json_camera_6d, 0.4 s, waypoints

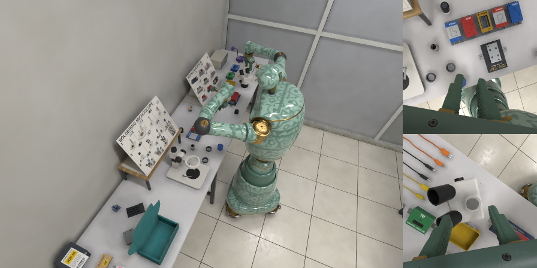R 411 -581 2163, 12 62 78, 40 69 -60, 56. L 105 -158 1600, -19 46 87, 81 -43 40, 22. Base. Camera 1443, 1 -67 -75
{"right": {"position": [0.411, -0.581, 2.163], "rotation": [0.908, -0.384, 0.169, 0.403, 0.688, -0.603], "gripper": 0.056}, "left": {"position": [0.105, -0.158, 1.600], "rotation": [-0.557, -0.778, 0.291, 0.809, -0.429, 0.401], "gripper": 0.022}, "base": [0.000, 0.000, 0.000]}

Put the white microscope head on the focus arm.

{"right": {"position": [0.418, -0.530, 2.219], "rotation": [0.912, -0.373, 0.169, 0.395, 0.692, -0.605], "gripper": 0.056}, "left": {"position": [0.105, -0.158, 1.600], "rotation": [-0.557, -0.778, 0.291, 0.809, -0.429, 0.401], "gripper": 0.022}, "base": [0.000, 0.000, 0.000]}
